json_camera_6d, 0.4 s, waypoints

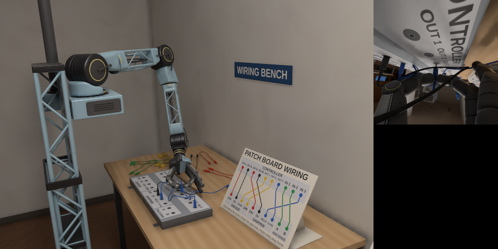R -24 305 1639, 8 78 -63, 100 -2 10, 4, tips 0 -16 159, 30 94 176, 0 12 160, -30 95 177. Base. Camera 765, -5 -97 -24
{"arm": {"position": [-0.024, 0.305, 1.639], "rotation": [-0.063, 0.630, 0.774, 0.995, -0.020, 0.097], "gripper": 0.004, "thumb": [0.000, -0.016, 0.159], "index": [0.030, 0.094, 0.176], "middle": [0.000, 0.012, 0.160], "ring": [-0.030, 0.095, 0.177]}, "base": [0.000, 0.000, 0.000]}

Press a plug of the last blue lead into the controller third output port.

{"arm": {"position": [-0.023, 0.309, 1.640], "rotation": [-0.063, 0.630, 0.774, 0.995, -0.021, 0.097], "gripper": 0.000, "thumb": [0.000, -0.005, 0.152], "index": [0.030, 0.094, 0.176], "middle": [0.000, -0.003, 0.152], "ring": [-0.030, 0.094, 0.177]}, "base": [0.000, 0.000, 0.001]}
